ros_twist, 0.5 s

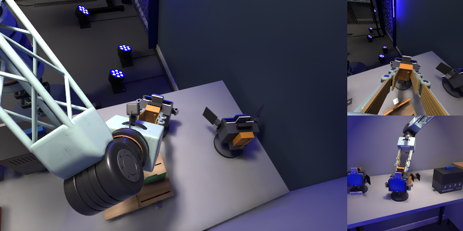R 577 -687 173, 39 61 -69, 85 -53 0, 43. Camera 491 -982 714, 25 44 -86, 94 -34 10

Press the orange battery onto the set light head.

twist: {linear: {x: 0.000, y: 0.000, z: -0.059}, angular: {x: 0.00, y: 0.00, z: 0.00}}
gripper: {position: 0.034}
